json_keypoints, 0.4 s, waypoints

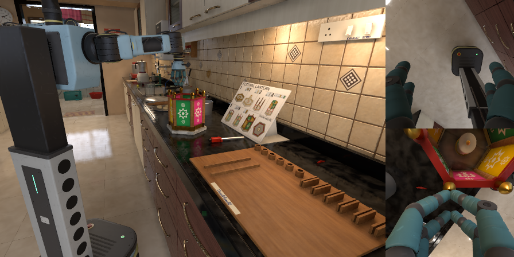R 586 -304 260, 0 0 -100, -94 35 0, 0, tips 19 -5 131, 19 7 131, -19 7 131, -19 -5 131. L 378 250 359, 0 0 -100, 0 -100 0, 112, tips 19 66 131, 19 -66 131, -19 -66 131, -19 66 131. Base. Camera -631 -812 415, 90 30 -32, 32 -95 1
{"right": {"points": [586.1, -304.0, 380.0, 595.7, -307.5, 260.1, 576.9, -300.6, 260.0], "thumb": [18.5, -5.5, 131.3], "index": [18.6, 7.1, 131.4], "middle": [-18.6, 7.5, 130.9], "ring": [-18.6, -5.1, 131.2]}, "left": {"points": [378.5, 250.5, 479.4, 378.3, 184.5, 359.5, 378.2, 316.2, 359.3], "thumb": [18.6, 66.1, 131.0], "index": [18.6, -66.1, 131.0], "middle": [-18.6, -66.1, 131.0], "ring": [-18.6, 66.1, 131.0]}, "base": [0.0, 0.0, 0.000]}

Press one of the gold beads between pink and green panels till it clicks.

{"right": {"points": [586.0, -303.2, 368.0, 595.7, -307.5, 248.1, 576.9, -300.6, 248.0], "thumb": [18.5, -3.3, 129.1], "index": [18.6, 2.0, 129.2], "middle": [-18.6, 1.6, 128.5], "ring": [-18.6, -1.1, 129.2]}, "left": {"points": [378.7, 249.9, 479.5, 378.7, 183.9, 359.6, 378.6, 315.6, 359.4]}, "base": [-0.1, -0.4, 0.000]}
